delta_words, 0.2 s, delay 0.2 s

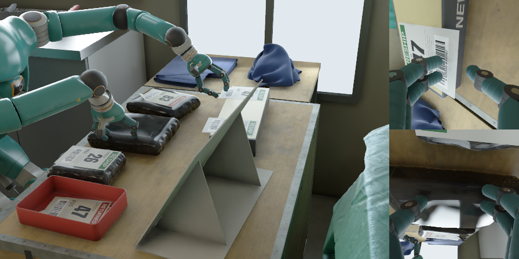R -235 648 1268, 14 86 49, -98 6 17, 70, tips 0 -44 146, 12 43 146, -12 43 147. L 71 644 1574, 62 77 -16, -74 64 18, 30, tips 0 24 145, 12 -23 146, -12 -23 147. Base. Camera 713, -1 45 89, 100 3 0

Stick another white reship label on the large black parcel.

R down 21 tipaway 0 open 1t500500500i500499501m500500500 L right 3 down 3 near 1t500500500i500500500m500500500 B500500500
